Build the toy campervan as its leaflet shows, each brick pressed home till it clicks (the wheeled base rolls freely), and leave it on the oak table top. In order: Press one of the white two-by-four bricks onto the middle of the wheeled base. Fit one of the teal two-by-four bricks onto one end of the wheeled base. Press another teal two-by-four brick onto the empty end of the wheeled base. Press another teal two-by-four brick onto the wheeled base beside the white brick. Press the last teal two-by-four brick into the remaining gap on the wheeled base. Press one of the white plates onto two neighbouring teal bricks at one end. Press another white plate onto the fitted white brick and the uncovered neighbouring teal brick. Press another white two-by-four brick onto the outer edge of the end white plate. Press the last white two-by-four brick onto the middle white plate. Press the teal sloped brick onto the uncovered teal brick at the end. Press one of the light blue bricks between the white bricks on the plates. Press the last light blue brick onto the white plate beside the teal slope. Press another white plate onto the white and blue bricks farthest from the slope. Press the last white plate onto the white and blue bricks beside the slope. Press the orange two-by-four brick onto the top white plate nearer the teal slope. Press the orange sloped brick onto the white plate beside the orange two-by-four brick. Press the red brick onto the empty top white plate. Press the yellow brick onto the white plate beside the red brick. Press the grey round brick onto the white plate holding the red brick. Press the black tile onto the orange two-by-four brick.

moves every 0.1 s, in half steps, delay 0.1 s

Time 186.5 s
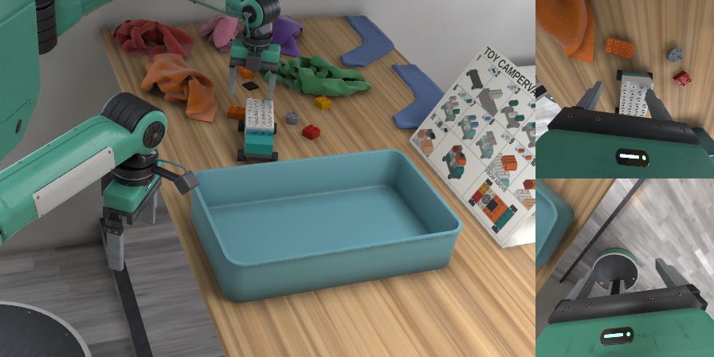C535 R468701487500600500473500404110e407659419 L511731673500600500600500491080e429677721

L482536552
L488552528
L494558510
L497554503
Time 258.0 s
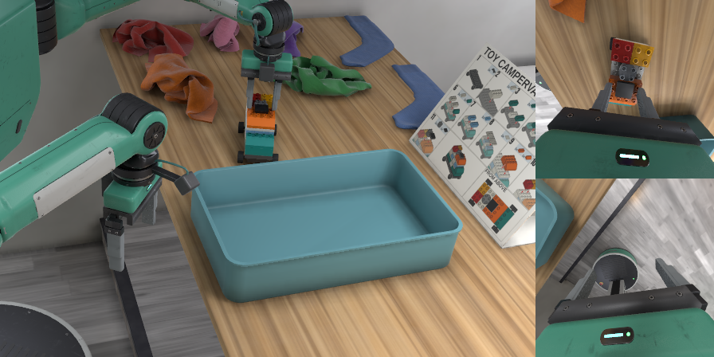C535 R469701487500600500473500404110e407659419 L519727649500600498600500503045e449676711

hold
hold
hold
L498506500
L498516499
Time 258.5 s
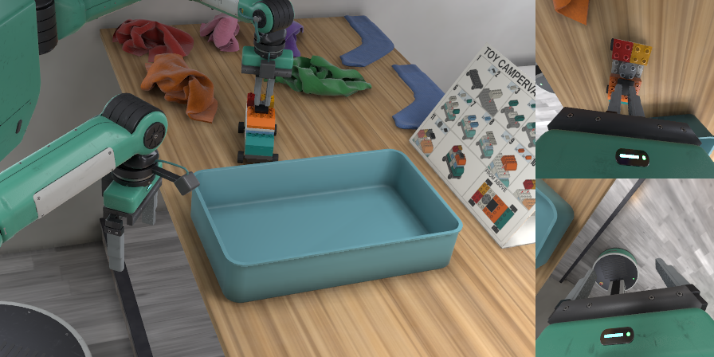C535 R469701487500600500473500404110e407659419 L519725649500600500600500503013e450676710

L498524499
L498526499
L498520500
hold
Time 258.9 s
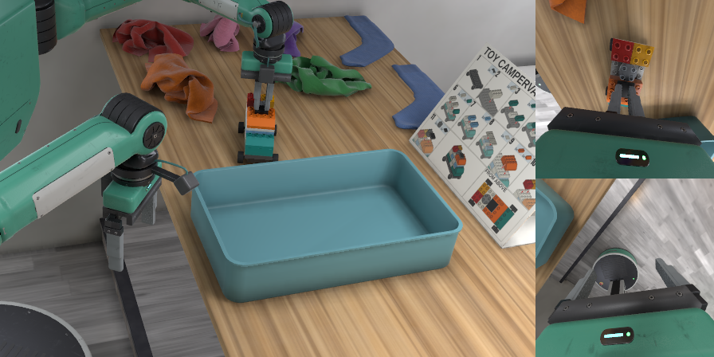C535 R468701487500600500473500404110e407659419 L519728649500600500600500503013e450677710

L499520502
hold
hold
L499512502
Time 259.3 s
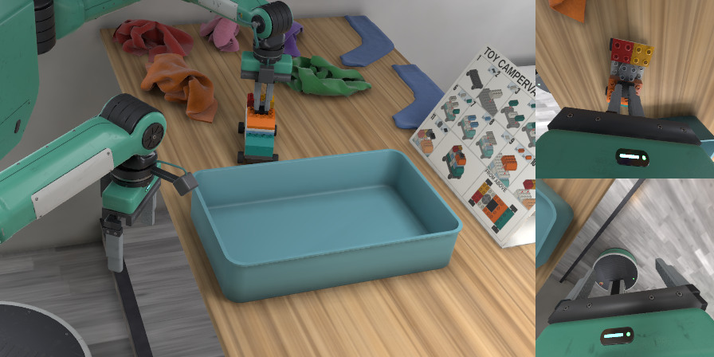C535 R468701487501600500473500404110e407659419 L519728649500600500600500503013e450677710

L496500501
L487468497
L470434489500500500540
L447404476500500498540
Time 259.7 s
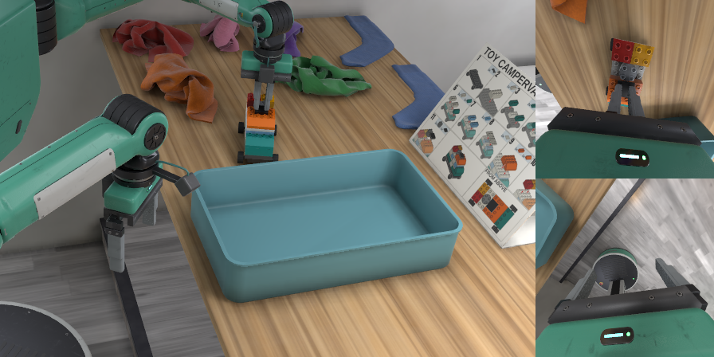C535 R469701487500600500473500404110e407659419 L518724648500600500600500503015e449676710

L430396466500500500540
L434400467502500500533e501474498
L451414475
L472440486
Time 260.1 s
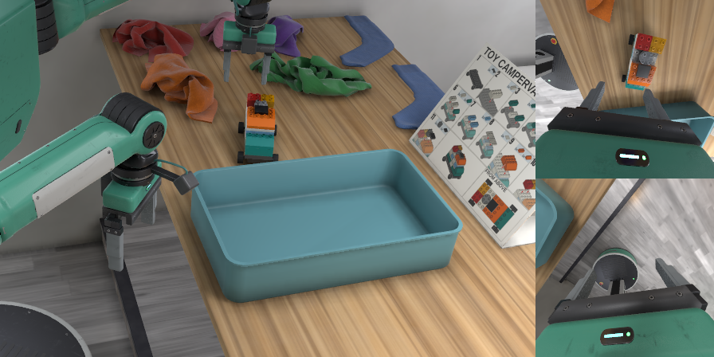C535 R468701487500600500473500404110e407659419 L507706643501600500600499503080e448672711

L488468495
L496486499
hold
hold
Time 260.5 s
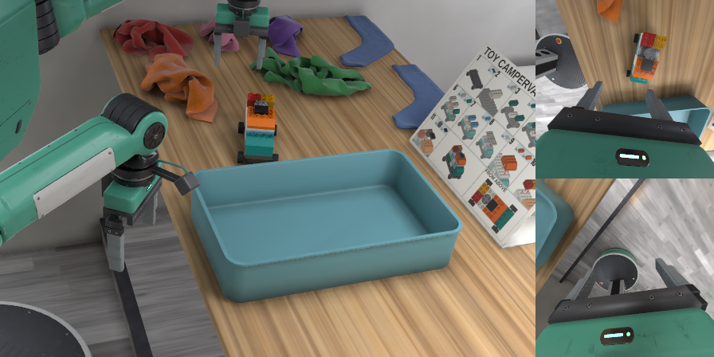C535 R469701487500600500473500404110e407659419 L504698641501600501600499503080e449670710

hold
hold
hold
hold
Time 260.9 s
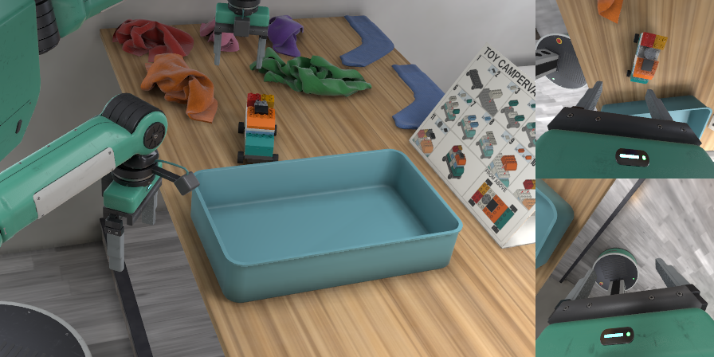C535 R469701487500600500473500404110e407659419 L504698641500600501600500503080e449670710

hold
hold
hold
hold
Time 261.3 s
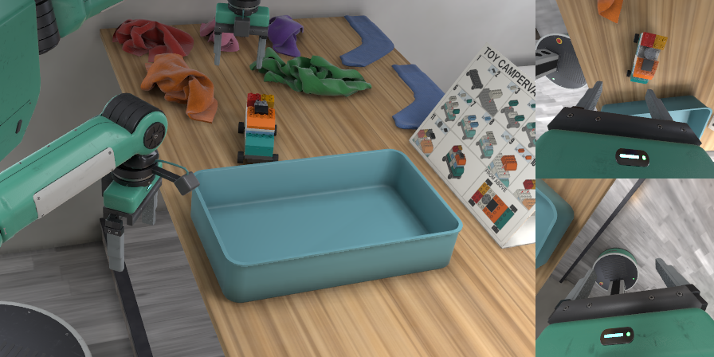C535 R469701487500600500473500404110e407659419 L504698641500600501600500503080e449670710

done
